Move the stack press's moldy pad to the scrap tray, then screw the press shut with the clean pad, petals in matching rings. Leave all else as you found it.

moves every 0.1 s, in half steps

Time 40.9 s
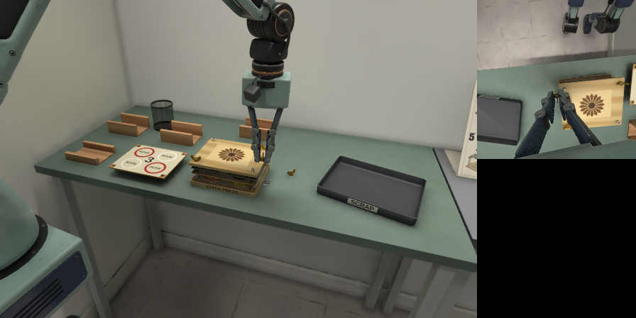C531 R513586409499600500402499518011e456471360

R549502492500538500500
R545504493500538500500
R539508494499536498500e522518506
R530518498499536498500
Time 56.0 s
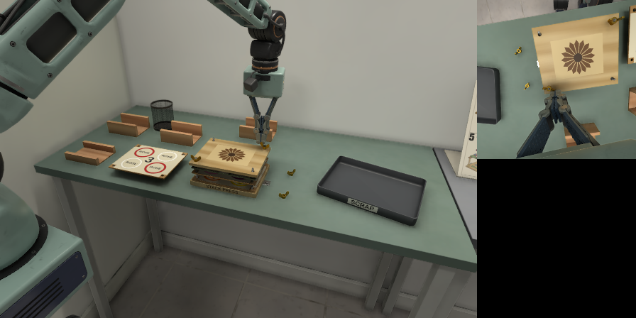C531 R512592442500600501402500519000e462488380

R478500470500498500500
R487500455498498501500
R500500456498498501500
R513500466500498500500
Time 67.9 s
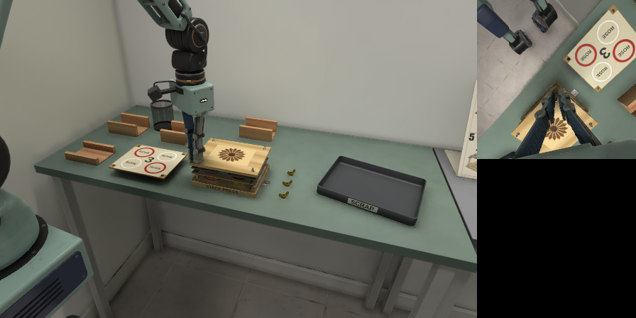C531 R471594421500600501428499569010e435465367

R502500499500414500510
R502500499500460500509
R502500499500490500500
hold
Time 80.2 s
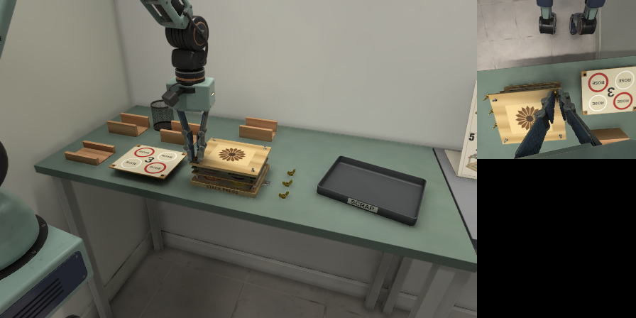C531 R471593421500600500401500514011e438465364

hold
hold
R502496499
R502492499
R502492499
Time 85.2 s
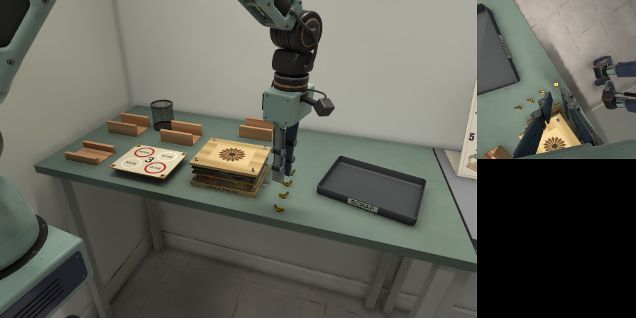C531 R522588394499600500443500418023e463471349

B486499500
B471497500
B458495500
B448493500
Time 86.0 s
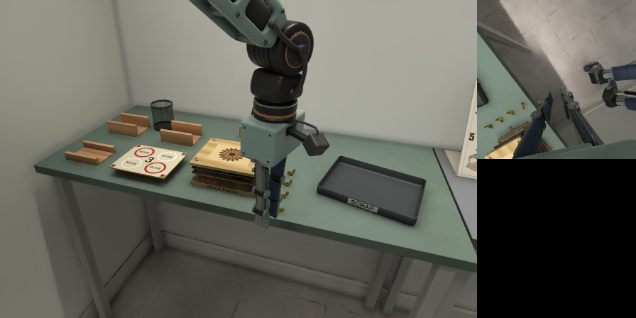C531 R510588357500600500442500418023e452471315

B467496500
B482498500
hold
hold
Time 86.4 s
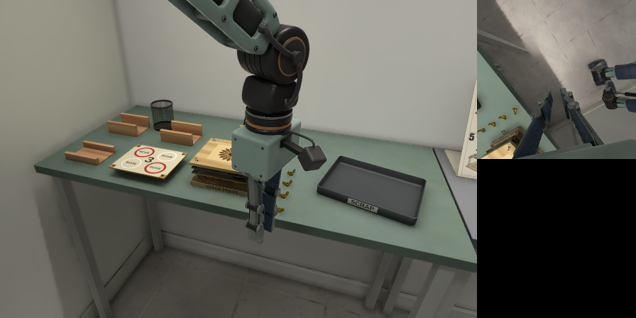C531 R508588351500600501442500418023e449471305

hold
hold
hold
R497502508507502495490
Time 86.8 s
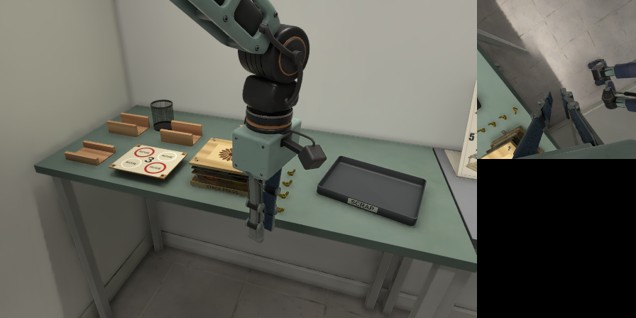C531 R508588351500600501442501418023e449471306

R492504517512504488500
R485506526519504483500
R483508536523504477500
R482510539525504473500
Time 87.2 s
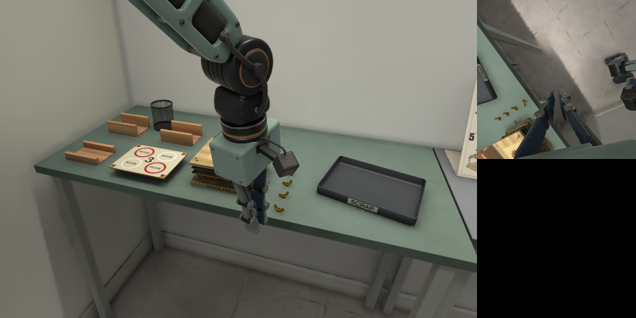C531 R505590357515598515441521422013e443467304

R481510541525502473500
R480510539525502473500
R482510539525500473500
R481510541527498473500
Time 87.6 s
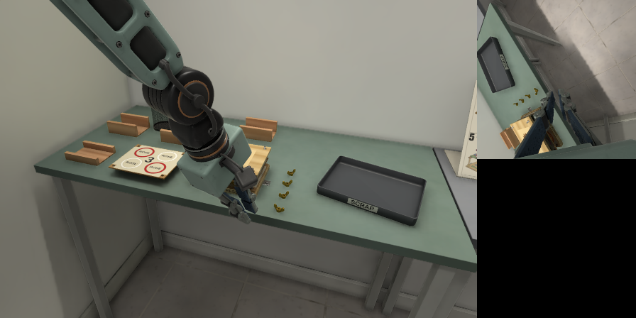C531 R501592365531590531446543428013e436463304

R482510543527496473500
R481510541526494475500
R479510542526492475500
R481508541527490477500
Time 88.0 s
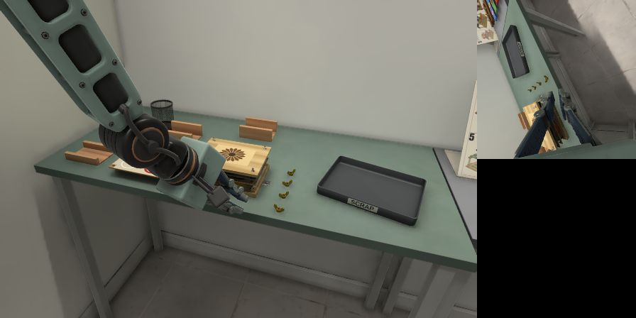C531 R496594375547572551462569438013e436464310

R480508544527488477500e545530522
R480508544528486479500e556540523
R479510542529484481500e560550528
R479510542530482483500
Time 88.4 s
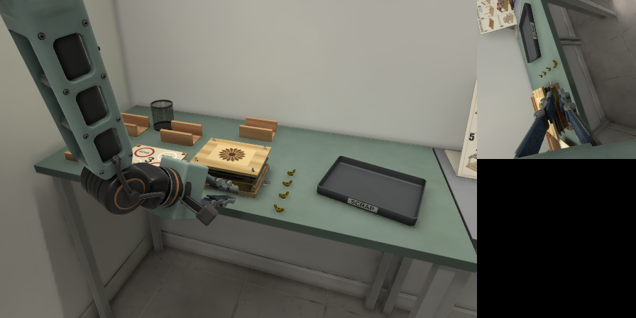C531 R492596384550552569479585451013e446473315

R479508542530482484500
R479508542532482488500
R478508540533482490500
R479508538533482490500
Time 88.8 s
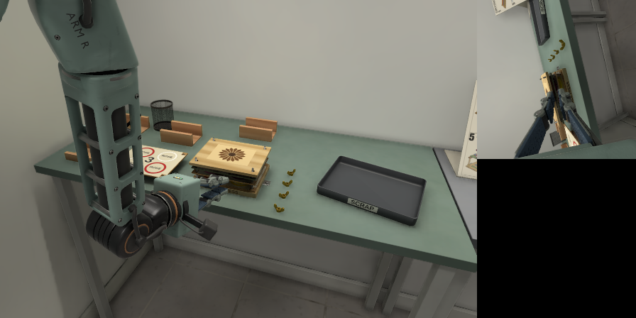C531 R487598393544530585492595470013e460488321

R482508539534482492500
R489510540533482494500
R497510538533484494500
R502506530526488495500
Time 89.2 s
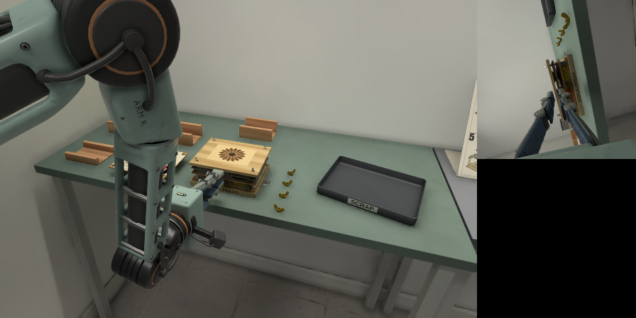C531 R485600401534506594499600494013e471506324

R503506523519490498500
hold
R501502502502500499500
R500498500
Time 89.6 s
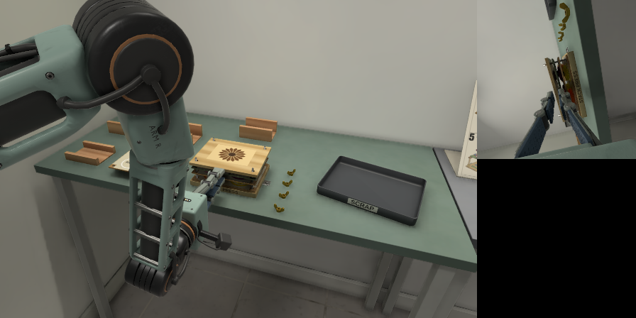C531 R486600403531500595500600500013e473513325

R501500502500500500500
hold
R500500500
R499498503496500502500
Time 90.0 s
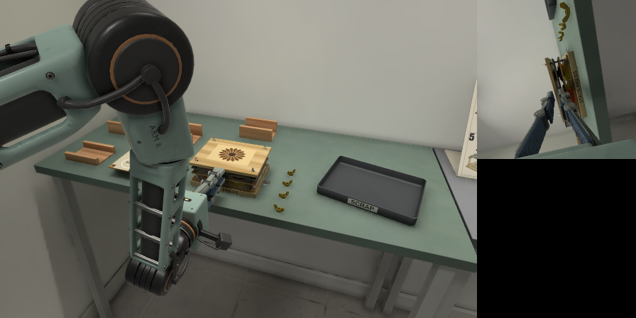C531 R486600403531501595500600499013e473513325

R501496508493500503500
R503494512489500505500e489468494
R502494514486500504500
R504496514486500504500
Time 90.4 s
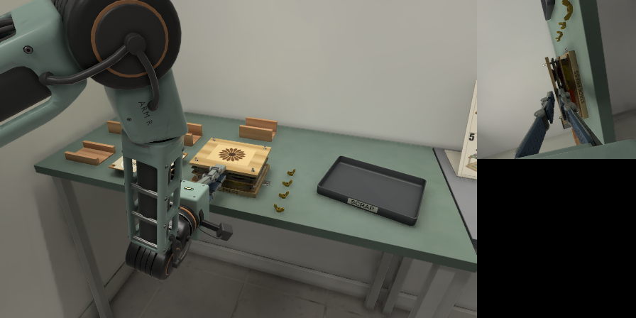C531 R486599406531509595497600491013e471507325

R501496513489500505500
R502498510491500504500
R504496509492500501500
R503494507498500501500
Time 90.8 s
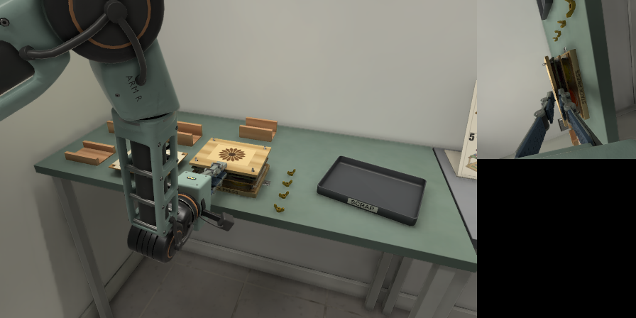C531 R487598408530516594495599485013e468501325

R502490504504500498500
R503492507512500497500
R504494514517500495500
R505498515519500494500
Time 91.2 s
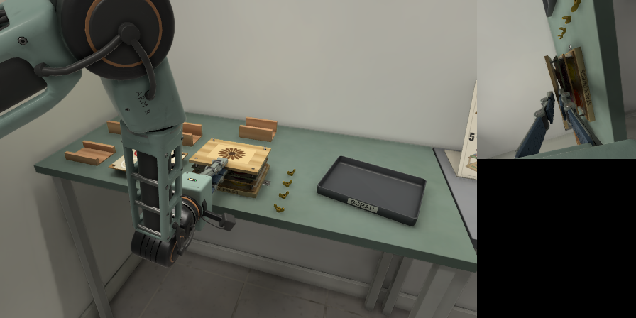C531 R488597410531506595497600494013e469505326

R504498514517500495500
R503500507509500496500
hold
hold
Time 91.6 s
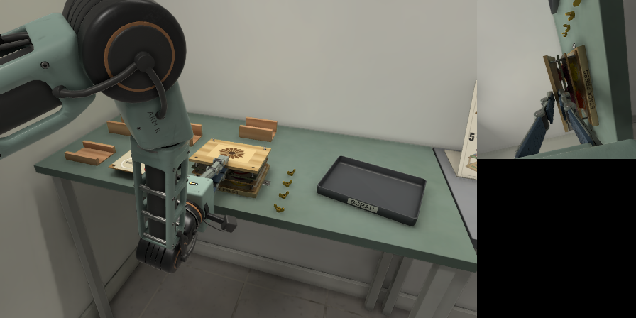C531 R488597411531500595500600500013e471511327

R500500500500500500487
hold
hold
hold
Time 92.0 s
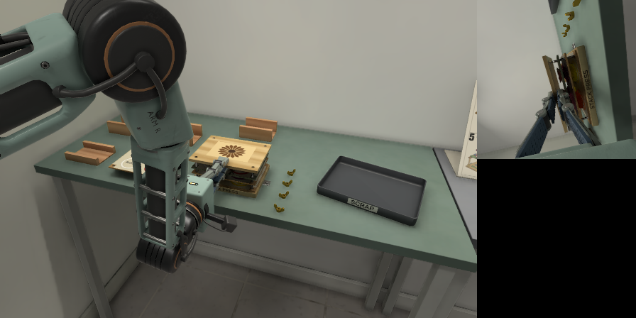C531 R488597411531500595500600500007e471511327

hold
hold
hold
R500496500
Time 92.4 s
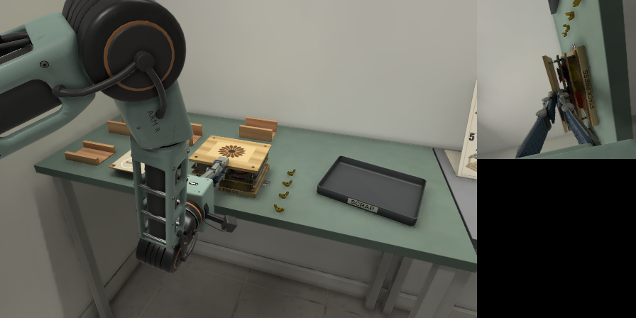C531 R488597411531500595500600500007e471511327

R500490500
R500482500
R500478500
R500476500
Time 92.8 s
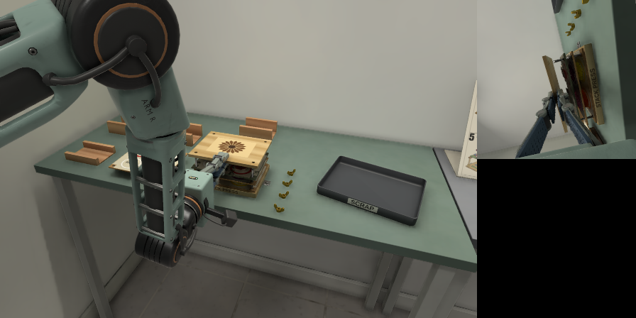C531 R488593411531500595500600500007e470507326

R500478500
R500482500
R500488500502500499500
hold
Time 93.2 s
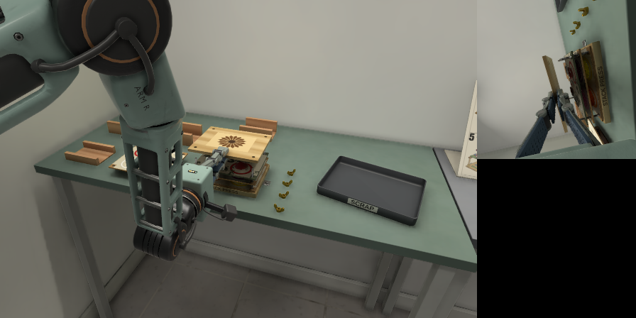C531 R488590412531500595500600500007e469504326

hold
R500498500
hold
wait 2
R490500502
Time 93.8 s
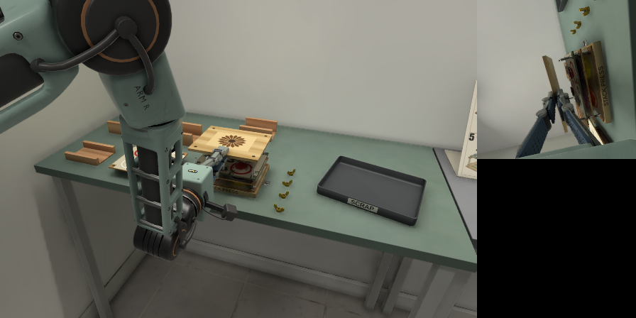C531 R488589412531500595500600500007e469504326

R476500504
R454500509
R437498515e491504519
R419498518e487508525
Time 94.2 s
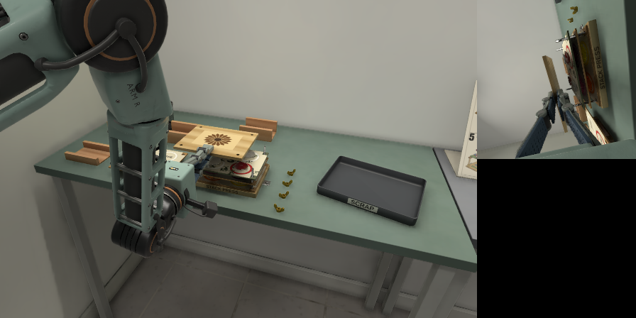C531 R477589414531500595500600500007e467504329

R404500520503498501500e483512536
R399500523e479516542
R400500522e476518545
R402502521e473522547
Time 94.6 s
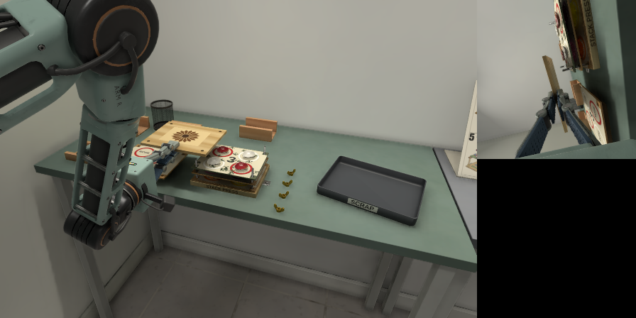C531 R455590418531500595499600500007e462507337

R400504522e472530550
R400510520e469538553
R400514520502498499500e463544556
R401520519e462550554
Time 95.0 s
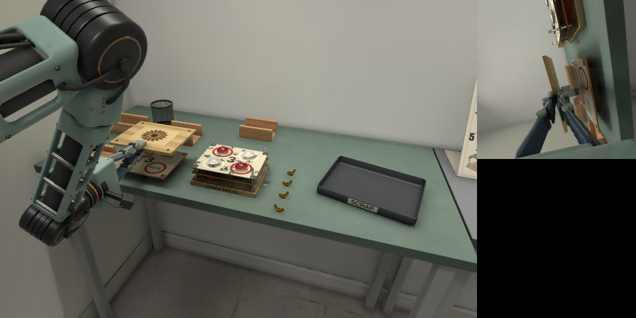C531 R433592423530499595500600501007e455514349

R401522519e456556554
R404524520e449556553
R400524522502498499500e446556552
R401524519
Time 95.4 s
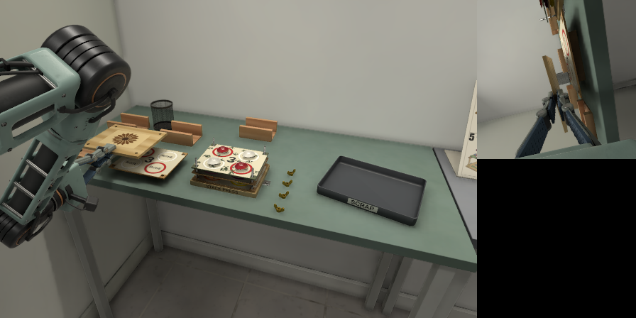C531 R415597427531499595500600501007e445527360

R402524517
R401526519e434550538
R403524519e433552532
R415524516e437546526
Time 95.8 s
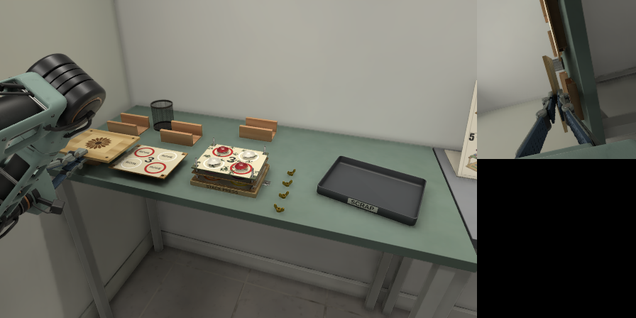C531 R391603431531499595500600501007e430538369

R431520513e449538518
R449518509
R466518506
R482512504
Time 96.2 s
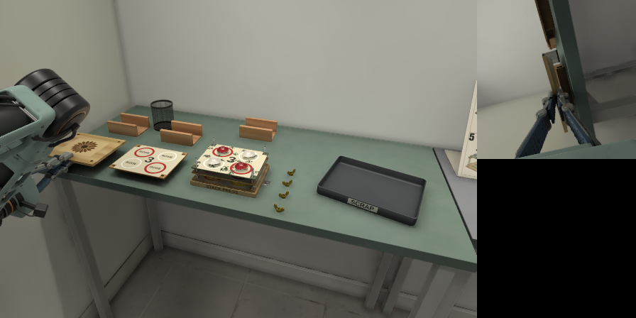C531 R381607433530499595500600501007e421545372

R495512502
R500510500
R500506500502500499500
hold
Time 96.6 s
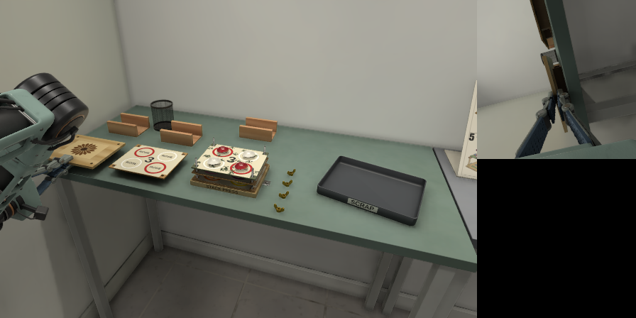C531 R381609433530498595500600502007e420546372

hold
hold
R502500499500500500510
R502500499500500500506
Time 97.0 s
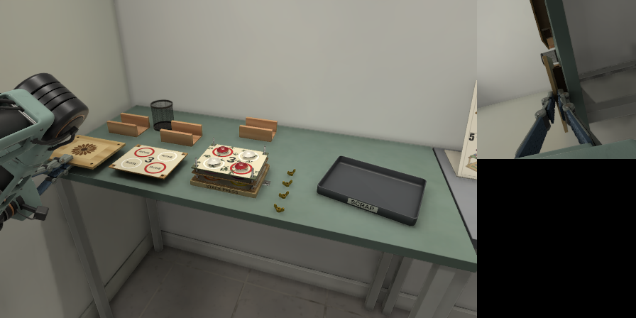C531 R381609433530498595500600502009e420546372

R500500500
hold
R498500496498500501500
R498500490496502502500
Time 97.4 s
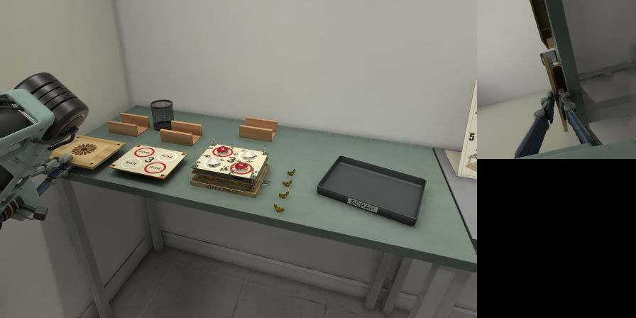C531 R381609432530499595500600501013e420546372

R495498483493502503500
R491498474488500503500
R489496470486500504500
R491498469486502504500
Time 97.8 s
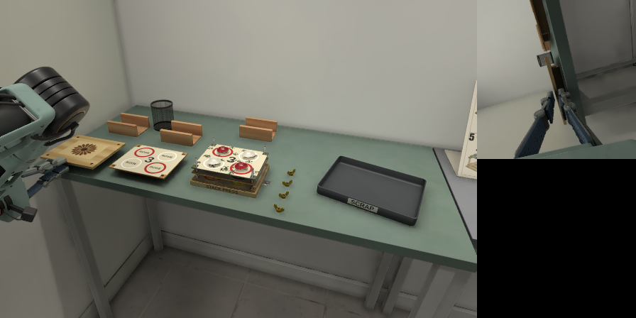C531 R379609427531509595497600492013e421544372

R498496475487500506539
R513490485489496509500e545476487
R531482491487490515500e576454473
R545476489482486519500e596432455
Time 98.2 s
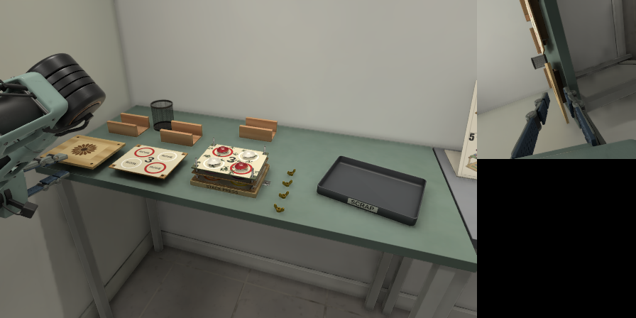C531 R383606423525521595489598481044e430538369

R553472486477484523500e609412435
R557476486477482521500e612404416
R562478486476482519500e603400398
R564482487474482520500e592400381
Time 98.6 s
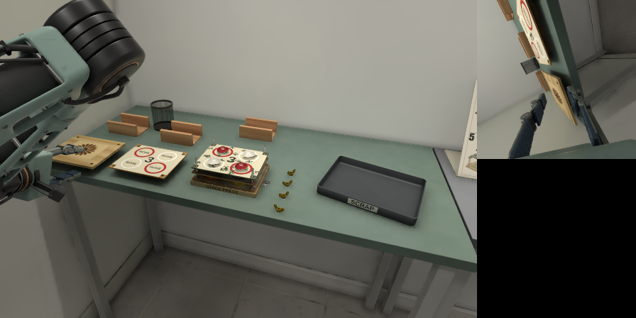C531 R395601420508540591478590462052e454518352

R567486488473482518500e575402373
R569486489472480517500e552404370
R572486490471482513500e525406378
R576486488467482510500e499410393
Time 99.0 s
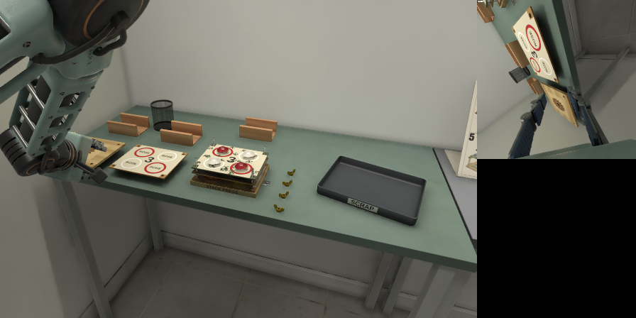C531 R411598418491559581475577441052e465497325

R575488487466484508500e474414422
R578488488466488506500
R575488487464490503500
R575486487464494498500
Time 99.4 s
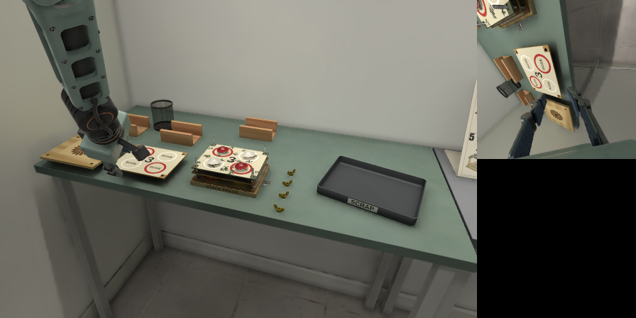C531 R428595415483577562479559422052e456479313

R573486487463496496500
R571486488463500495500
R571486488464504492500
R569486489463506490500
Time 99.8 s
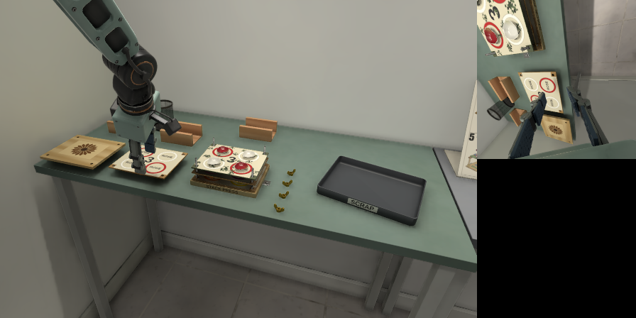C531 R444591413486591540480537409052e437470320

R569490487463506490500
R567492488465508489500
R565492489465510489500
R565492489465512489500
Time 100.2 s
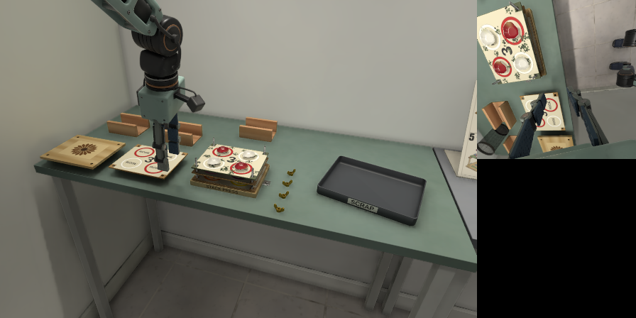C531 R459589410494599515476513404052e432472330

R557494490469512490500
R542496492477510493500
R526496495485506496500
hold
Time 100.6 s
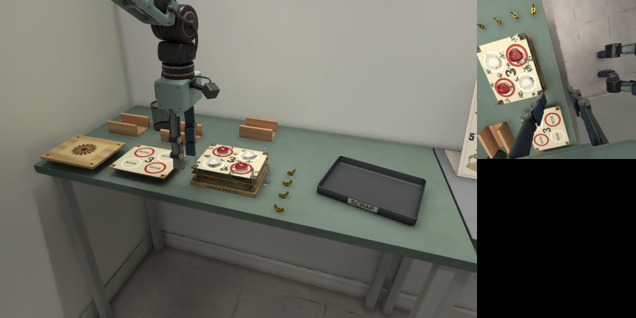C531 R467587409499600500470500405052e433478338

hold
hold
R500500500
B505499500
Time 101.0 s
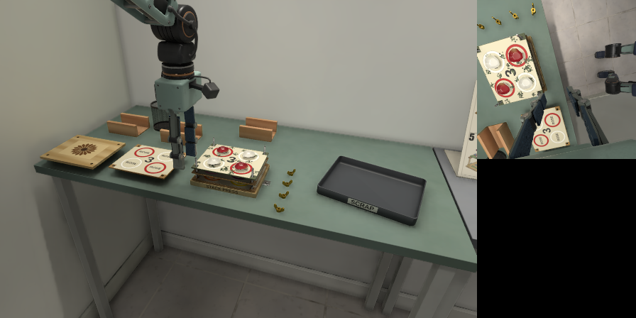C531 R467588409499600500470500404052e432478338

B516494500
B531489500
B540485501
B541485501
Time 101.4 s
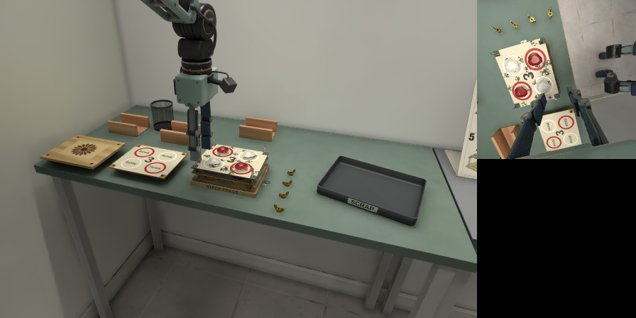C531 R477588420499600500471500404052e441478347

B533487500
B519493500
hold
hold
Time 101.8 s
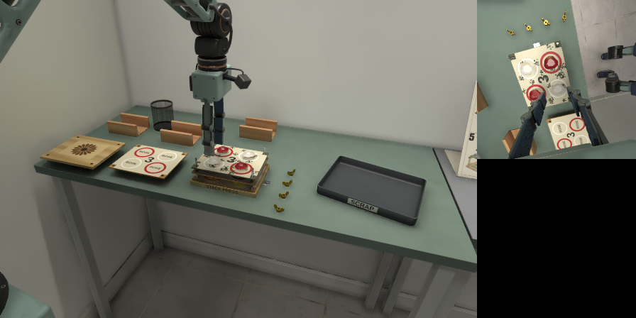C531 R482588425499600500471500404052e448479354

hold
hold
hold
R500502500
R500512500
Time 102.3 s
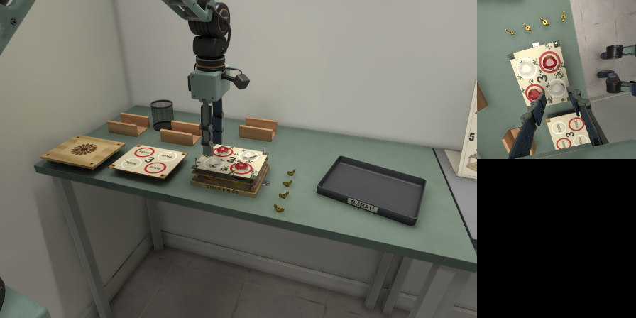C531 R482588425499600500471500404052e448478354

R500524500500502500500
R501538497500504500500
R501544497500504500500
R500534500
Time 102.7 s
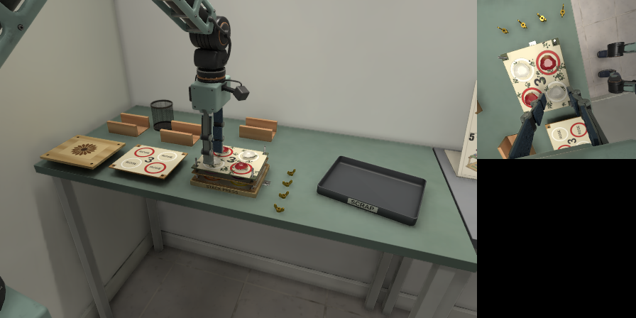C531 R482595424499600500469500405052e449481356

R500518500
R500506500
hold
R500502500499500498485
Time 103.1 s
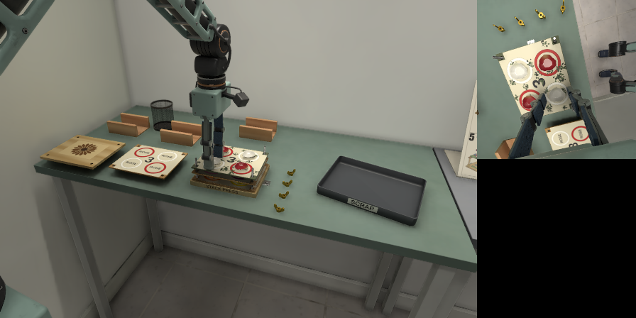C531 R482597425499600500468500405052e449482357

hold
R500500500500500500500
hold
hold
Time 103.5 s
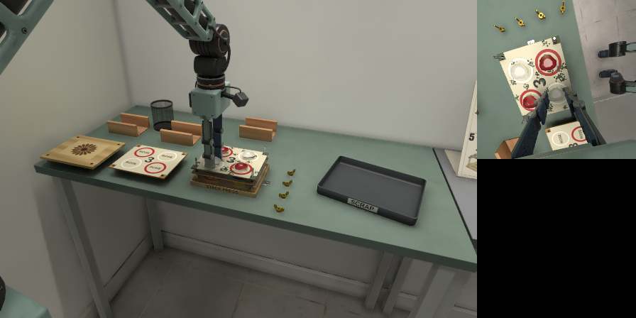C531 R482597425499600500468500405038e449482357

R500498500
R500492500
R500486500
R500478500500500500490
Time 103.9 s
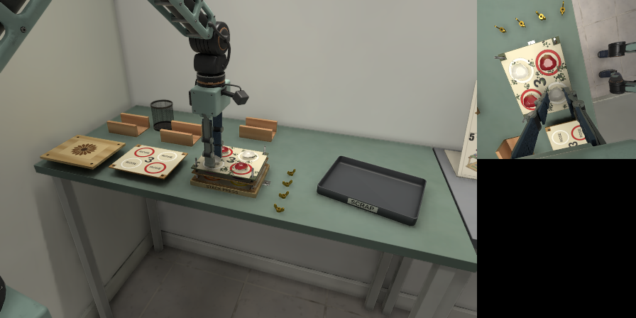C531 R482596424499600500468500405037e449481356

R500474500500500500490
R500474500500500500490
R500478500
R500484500
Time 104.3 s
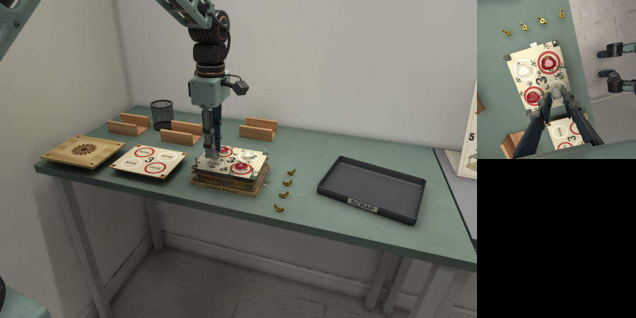C531 R482591424499600500468500405026e448479355

hold
R500498500
hold
hold
R498494501
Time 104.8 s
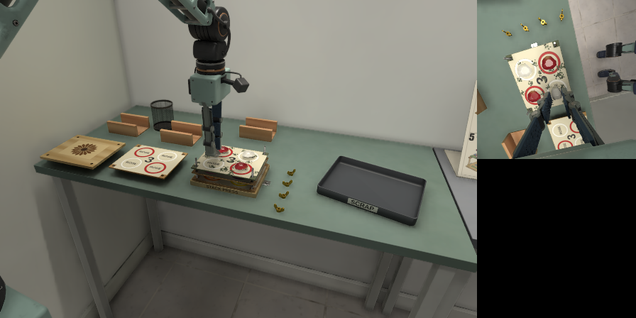C531 R482590424499600500468500405026e448479354

R495488502
R482486504
R466488506
R445492509
